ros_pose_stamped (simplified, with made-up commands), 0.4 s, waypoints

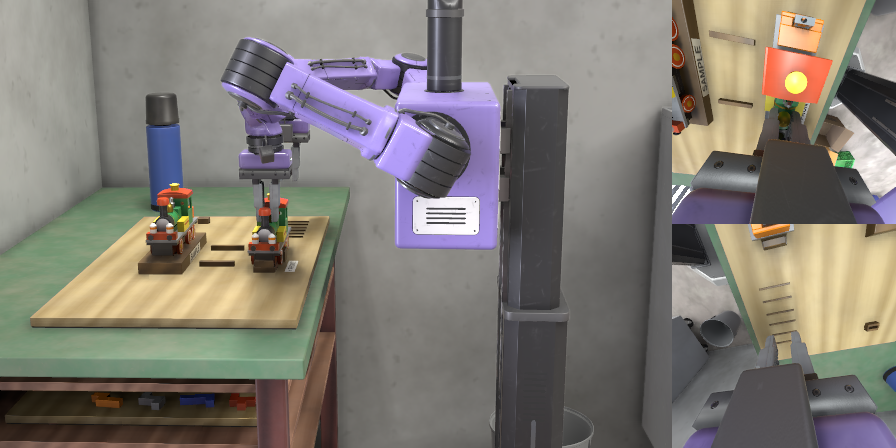R 380 -304 143, 1 -1 -100, 100 4 1, 22. L 381 -57 112, 0 0 -100, -100 -3 0, 17. Base. Camera 51 1684 526, 11 -96 -24, -99 -11 -2
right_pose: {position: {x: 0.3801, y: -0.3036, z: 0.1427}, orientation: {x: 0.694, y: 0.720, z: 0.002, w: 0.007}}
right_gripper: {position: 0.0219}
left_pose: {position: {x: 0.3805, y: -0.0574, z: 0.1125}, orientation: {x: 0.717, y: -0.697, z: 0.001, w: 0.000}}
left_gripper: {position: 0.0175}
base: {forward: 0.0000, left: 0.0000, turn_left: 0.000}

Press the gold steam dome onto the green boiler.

right_pose: {position: {x: 0.3816, y: -0.3040, z: 0.1421}, orientation: {x: 0.694, y: 0.720, z: 0.002, w: 0.006}}
left_pose: {position: {x: 0.3808, y: -0.0577, z: 0.1150}, orientation: {x: 0.717, y: -0.697, z: -0.003, w: 0.002}}
left_gripper: {position: 0.0000}
